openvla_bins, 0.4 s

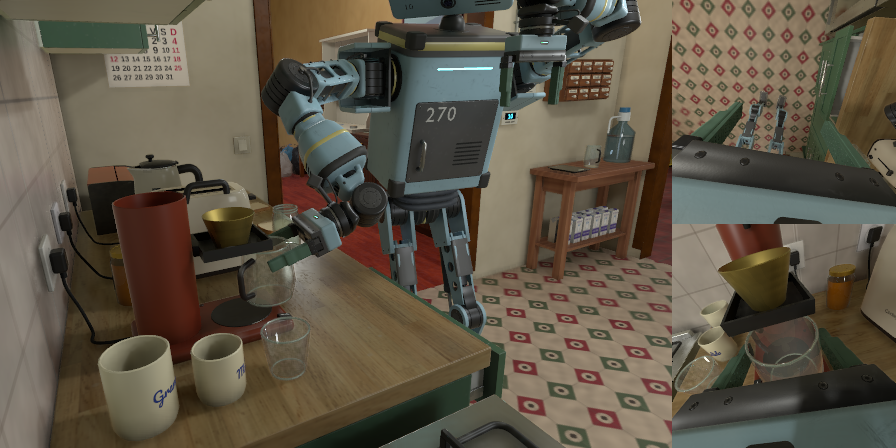R -121 55 783, -87 43 -25, -39 -27 88, 89. L 399 -256 898, 3 95 30, -95 12 -29, 110. Camera 1215, -3 -95 -30

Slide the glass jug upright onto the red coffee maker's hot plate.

98 138 110 128 128 128 175 128 128 128 128 128 128 255
